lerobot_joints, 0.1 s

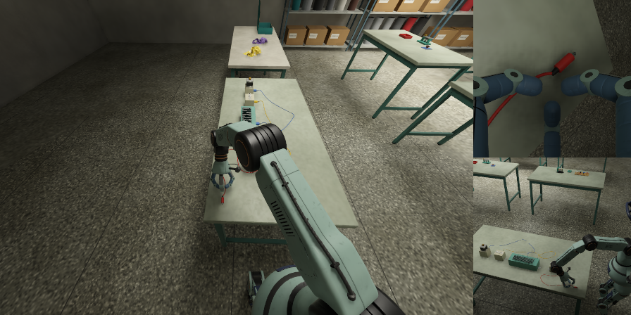R joints -27 63 66 12 81 -101, 406 285 36, -59 -3 -80, -44 85 29, 22, tips 0 -20 133, 16 9 133, -16 9 133. Torso joints 309. Base. Camera 45 211 736, 62 1 -78, 1 -100 0
{"j1.pos": -27.0, "j2.pos": 62.7, "j3.pos": 65.6, "j4.pos": 12.1, "j5.pos": 80.9, "j6.pos": -100.6, "grip.pos": 16, "thumb_x.pos": 0.0, "thumb_y.pos": -19.6, "thumb_z.pos": 132.5, "index_x.pos": 16.3, "index_y.pos": 9.3, "index_z.pos": 132.8, "middle_x.pos": -16.2, "middle_y.pos": 9.4, "middle_z.pos": 132.6, "t1.pos": 309.0, "forward.pos": 0.0, "left.pos": 0.0, "turn_left.pos": 0.0}

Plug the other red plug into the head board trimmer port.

{"j1.pos": -27.6, "j2.pos": 61.1, "j3.pos": 70.4, "j4.pos": 12.5, "j5.pos": 77.7, "j6.pos": -100.9, "grip.pos": 16, "thumb_x.pos": 0.0, "thumb_y.pos": -20.5, "thumb_z.pos": 132.4, "index_x.pos": 16.5, "index_y.pos": 9.5, "index_z.pos": 132.9, "middle_x.pos": -16.5, "middle_y.pos": 9.6, "middle_z.pos": 132.8, "t1.pos": 309.0, "forward.pos": 0.0, "left.pos": 0.1, "turn_left.pos": 0.0}
